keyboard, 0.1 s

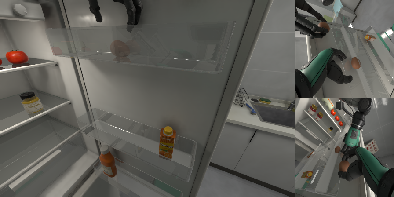R 53 -86 251, 4 95 32, -85 -14 51, 39, tips 15 18 124, 24 70 125, 7 73 125, -10 43 56, -22 42 51. L -81 -33 344, -11 83 55, -97 -21 12, 64, tips 15 -7 124, 23 -86 126, 6 -86 126, -10 -40 66, -22 -39 59. Base. Head 0 28. Camera 1534, 0 47 88, 100 0 0

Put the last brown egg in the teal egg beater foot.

R> x15 L> d1 f6 w2 e4
